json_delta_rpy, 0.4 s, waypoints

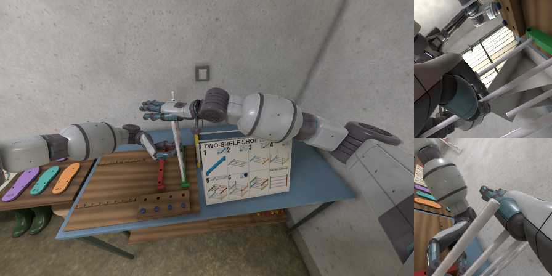R 652 98 311, 25 37 -89, 47 76 45, 35, tips 73 128 92, 37 177 119, 6 190 126. L 639 71 199, 7 -100 1, 100 7 1, 7, tips 21 -44 153, 29 -71 155, 6 -72 155. Base. Head -7 43. Camera 170 -10 691, 72 -9 -69, -12 -99 0

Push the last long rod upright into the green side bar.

{"right": {"position": {"x": 2.1, "y": 2.1, "z": -11.9}, "rotation": {"roll": 1.8, "pitch": -0.3, "yaw": -0.1}, "thumb": {"thumb_x": -0.3, "thumb_y": 0.1, "thumb_z": 0.1}, "index": {"index_x": 0.3, "index_y": 0.3, "index_z": 0.4}, "middle": {"middle_x": 0.0, "middle_y": 0.1, "middle_z": -0.1}}, "left": {"position": {"x": 2.4, "y": 0.3, "z": 1.8}, "rotation": {"roll": -0.1, "pitch": 0.0, "yaw": 0.0}, "grip": 0.00, "thumb": {"thumb_x": 1.0, "thumb_y": -22.0, "thumb_z": -9.0}, "index": {"index_x": 0.0, "index_y": 14.0, "index_z": -6.0}, "middle": {"middle_x": 0.0, "middle_y": 8.0, "middle_z": -4.0}}}
